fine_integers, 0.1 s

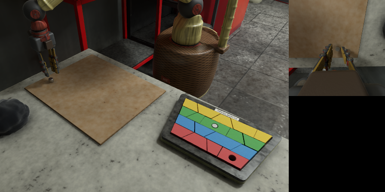R 698 -314 80, 0 1 -100, 100 7 0, 32. Base. Camera 1138 609 709, -60 -49 -64, -65 76 2
69825,-31391,8007,-21449,-22909,-143,3228,0,0,0

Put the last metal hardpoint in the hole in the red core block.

70236,-32570,7094,-21502,-23048,-37,3228,-3,-2,-2
